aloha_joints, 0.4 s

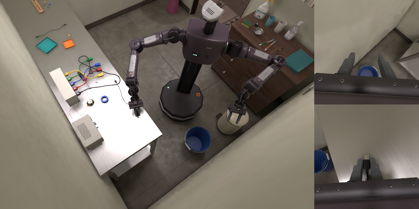R joints 32 65 -47 83 -38 -2 -118, 591 -368 869, 56 30 -77, 47 -88 0, 17. L joints 110 81 -111 121 -55 -23 -57, 537 330 1056, 65 0 -76, 0 -100 0, 52. Torso joints 775. Base. Camera 1175 -167 2400, -42 -4 -91, -23 97 6
[1.916, 1.420, -1.929, 2.113, -0.956, -0.394, -0.993, 0.47, 0.559, 1.142, -0.827, 1.452, -0.664, -0.029, -2.062, 0.15, 0.775, 0.000, 0.000, 0.000]

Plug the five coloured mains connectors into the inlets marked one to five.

[1.916, 1.420, -1.929, 2.113, -0.956, -0.394, -0.993, 0.47, 0.560, 1.141, -0.827, 1.451, -0.665, -0.030, -2.062, 0.37, 0.775, 0.000, 0.000, 0.000]
